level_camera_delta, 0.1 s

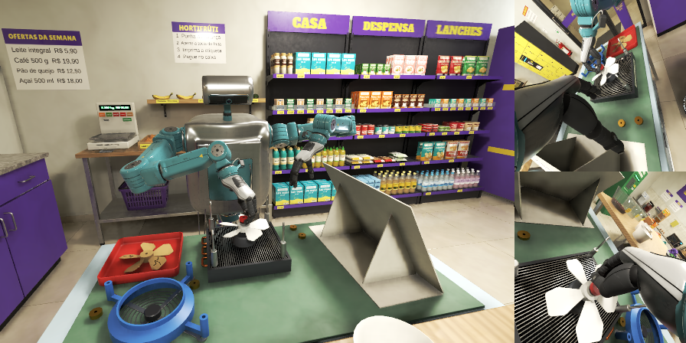R -40 372 743, 1 100 0, 65 -1 -76, 0, tips 30 55 114, 23 57 124, 7 60 124. L 165 297 900, 0 100 0, 69 0 73, 96, tips 15 12 123, 24 -106 124, 6 -106 126. Base. Camera 1291, 0 28 96, 100 1 0

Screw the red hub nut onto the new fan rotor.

R495499502500500501500t492506498i498487495m499485493 L499499501500500500500t500500500i500500501m500500500 B500500500
